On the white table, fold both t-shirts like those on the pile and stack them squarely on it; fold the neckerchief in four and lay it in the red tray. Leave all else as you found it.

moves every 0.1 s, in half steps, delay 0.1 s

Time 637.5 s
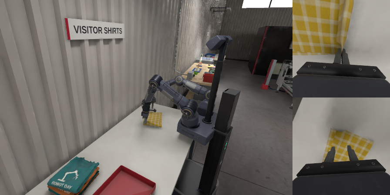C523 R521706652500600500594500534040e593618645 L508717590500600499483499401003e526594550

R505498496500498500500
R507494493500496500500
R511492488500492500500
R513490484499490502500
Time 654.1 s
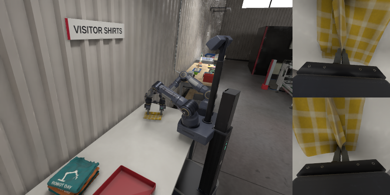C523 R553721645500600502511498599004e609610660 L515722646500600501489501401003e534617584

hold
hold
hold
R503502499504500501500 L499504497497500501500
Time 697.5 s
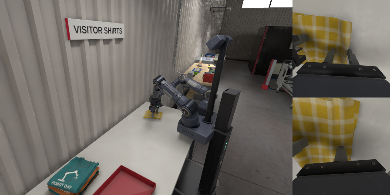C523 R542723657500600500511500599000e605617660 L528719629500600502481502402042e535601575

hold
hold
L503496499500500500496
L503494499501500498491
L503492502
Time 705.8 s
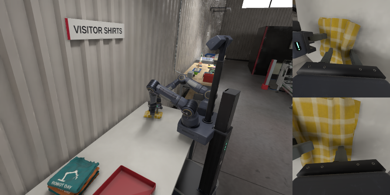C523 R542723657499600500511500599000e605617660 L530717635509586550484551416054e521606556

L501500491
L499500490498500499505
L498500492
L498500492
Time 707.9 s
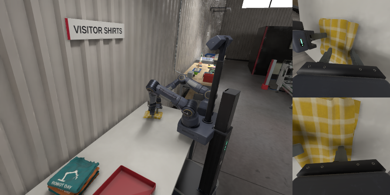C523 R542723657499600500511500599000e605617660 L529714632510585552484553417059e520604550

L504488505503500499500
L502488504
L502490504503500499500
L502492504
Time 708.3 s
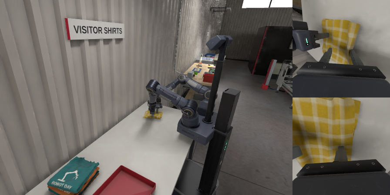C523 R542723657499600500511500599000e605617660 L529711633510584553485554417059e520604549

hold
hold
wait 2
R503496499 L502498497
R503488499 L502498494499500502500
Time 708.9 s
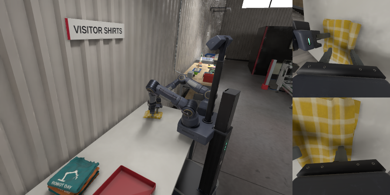C523 R542723657500600500511500599000e605617660 L529711633511584554485555418059e520604549

R501478498 L500496493
R501470498 L501494491
R503468499500498500500 L501494488
R506464502500496500510 L501496488497500501500
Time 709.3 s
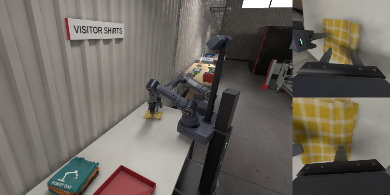C523 R542717657499600500510500599000e607614660 L529710631510584553484554417059e520602547

R512466511500490500509 L501496488494500501500
R523468523500484500513 L501496488492500502506
R534470535500482500500 L501498488488500504500
R544470546500482500519 L501500488483500503500
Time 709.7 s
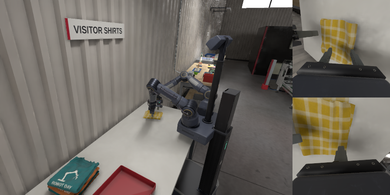C523 R546710662499600500500500600010e612609662 L528710629509587548484549414059e522599549

R549472552500482500500 L501500491483500503500
R553472557500482500505 L500500493482498505512
R556474557500482500500 L502500497482500505500
R556476554501482498506e552492527 L503500502482500502505
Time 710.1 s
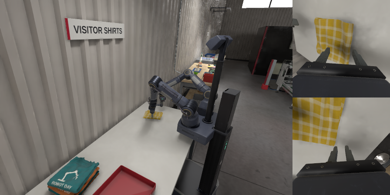C523 R557705674499600500487500599024e623604668 L528710627506593537483537409074e526596555

R549478542501482498500 L506500506482500502500e521494540
R543478533500482500507 L508500510483500503504
R540478527503474502500 L510500514483500503500
R537480520505466503506 L511500517483500503505
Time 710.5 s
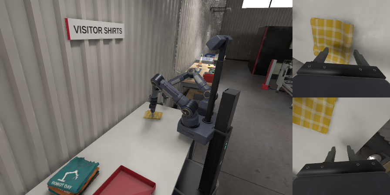C523 R566700682499600501471499596037e633601672 L530711630504597524482525405083e531595563

R539480514507462504500 L512500518483500503500
R544480510507462504507 L512500518483500503500
R545482504507464504500 L512500518485500504500
R546482499507464504507 L512502518486500503506
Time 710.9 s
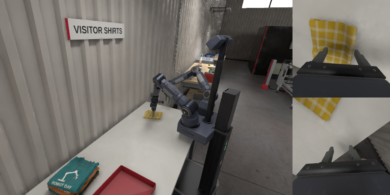C523 R575697684495600505446493584050e643595672 L532711634502599512482513402088e535596572

R550482497507462504500 L512504518489500502500
R549484494504462505506 L512506515492500502500
R550486490504464505500 L512508518493500503500
R549486487507464504500 L514512519493500503500
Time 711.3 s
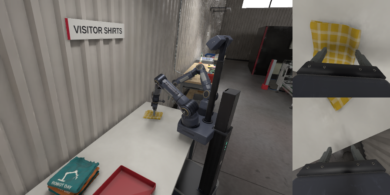C523 R585693684489599507426487566063e655590671 L534712638501600505482505402094e538599578

R544488484507468504500 L512512518493500503500
R537490484505472503507 L510512514494500501506
R529492486503478502500 L509508511496500499500
R519494489502486501500 L507504507497500501500
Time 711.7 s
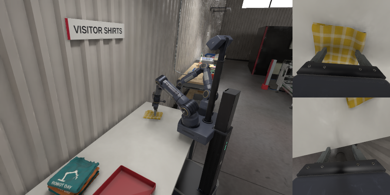C523 R593691681485599508414483548070e664585668 L537715641500600501482501402094e541603583

R510496492 L503502502
R502498497500498500500
hold
hold
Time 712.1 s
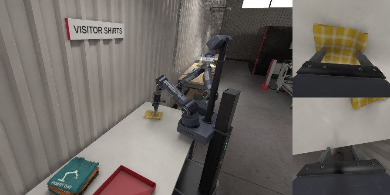C523 R594691680485598508412483545070e665585667 L537715642499600500482500402100e541604584

R501498498
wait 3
L501504498
L499510497
L498516499
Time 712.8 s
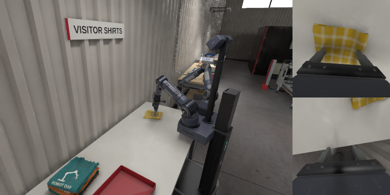C523 R595691680485598508412483545070e665585667 L537716642499600500482500402100e541604585

L497518498501500498500
L498520496
L498518496
L498514499
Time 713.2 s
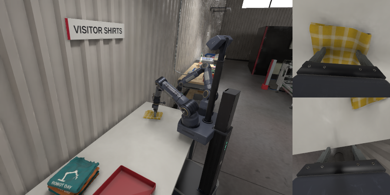C523 R594691680485598508412483545070e665585667 L536721642500600500482500402100e540607585

L498512499
hold
hold
hold
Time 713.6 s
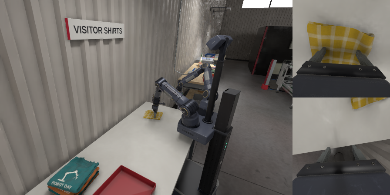C523 R595691680485598508412483545070e665585667 L536722642500600500482500402100e540609586

L501500498
L501502498
L501504498
L499506497
L499508497
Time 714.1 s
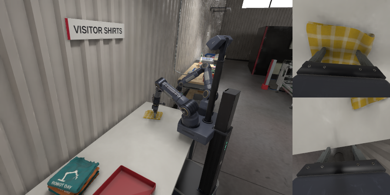C523 R595691680485598508412483545070e665585667 L536723642500600500482500402100e540609586

hold
hold
L499506497
hold
hold
L499504497
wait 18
B498499500
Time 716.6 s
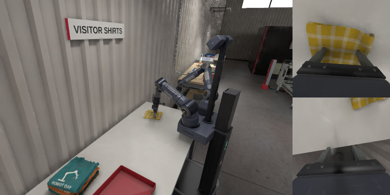C523 R595691680485598508412483545070e665585667 L536723642500600500482500402100e540609586

B491497500
R502498497 B480495500
B469491499
B458488499
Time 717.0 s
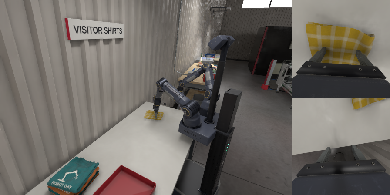C523 R601691677485599508412483545070e672585664 L542723639500600500482500402100e547609583

B450486499
B444484499
L502506497 B440483499
B437482499
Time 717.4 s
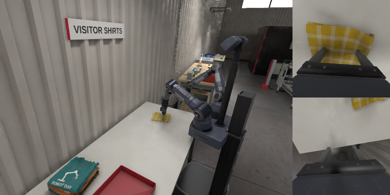C523 R623691666485598508413483546070e694585653 L564723628500600500481500402100e568609572

B434481499
B436481499
B440483499
B445485499
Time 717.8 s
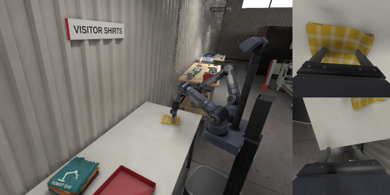C523 R649691653485598508413483546070e719585640 L590723616499600500481500402100e593609560

B453487499
B463489499
B472492500
B483495500
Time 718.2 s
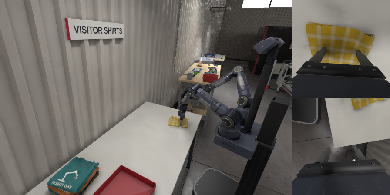C523 R665691645484598508413483546070e735585632 L605723608499600500481500402100e609610552

hold
hold
hold
hold
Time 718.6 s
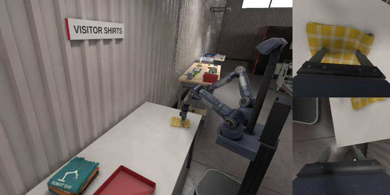C523 R666691644485599508413483546070e736585631 L607723607500600500481500402100e610609551

hold
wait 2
L499500497
L497500501500504500500
L496504502500506500500
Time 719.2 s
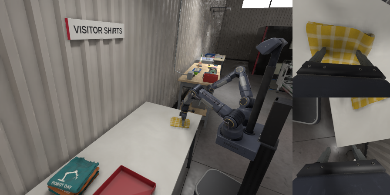C523 R666691644485598508413483546070e736585631 L607723607500600500480500402100e610610551

L494504506500510500500
L493504507500512500500
L492504509500514500500
L491504511500514500500
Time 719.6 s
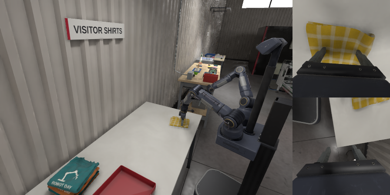C523 R666691644485598508413483546070e736585631 L605723609500600500473500404099e609612551

L491506511500514500500
L492504509500514500500
L492504509500514500500
L493506510500512500500
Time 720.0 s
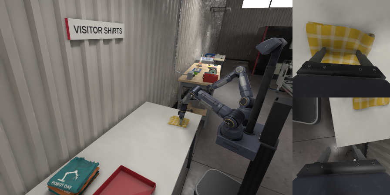C523 R666691644485598508413483546070e736585631 L603723611500600500463500407099e609614551

L496504507500510500500
L498504503502508501500
hold
hold
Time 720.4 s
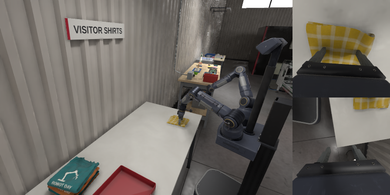C523 R666691644485598508413483546070e736585631 L602723613500600500457500410100e609615552

hold
B498499500
B489497500
B475493500
B461489500
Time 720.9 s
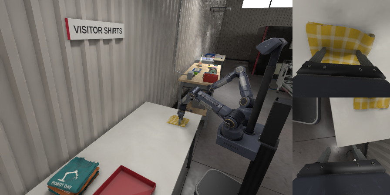C523 R668692643485599508413483546070e741585628 L604723612500600500457500410100e613615549

B452486501
B447485501
B448486501
B453487500
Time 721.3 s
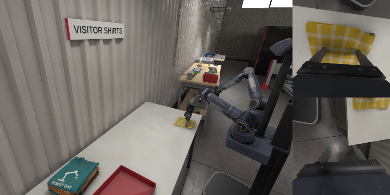C523 R688691633485598508413483546070e760585618 L624723602499600501457500410100e633615539

L499506497 B464490500
B478494500
hold
hold
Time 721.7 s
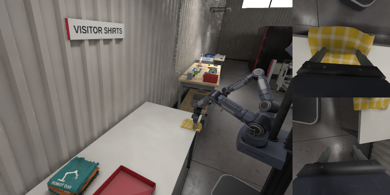C523 R700691626484598508413482546070e769585613 L636723595499600501457500410100e642616534

hold
hold
hold
hold
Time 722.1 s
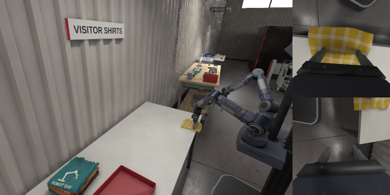C523 R699691627485598508413483546070e769585613 L636723595500600500457500410100e642615534

hold
L499498497
hold
L501500498
hold
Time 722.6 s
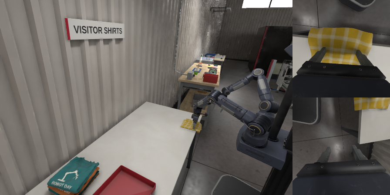C523 R699691627485598508413483546070e769585613 L635723595500600500457500410100e642615534

hold
hold
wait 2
R499498497501500503500 L501494498
R498500496499500504500 L501486498
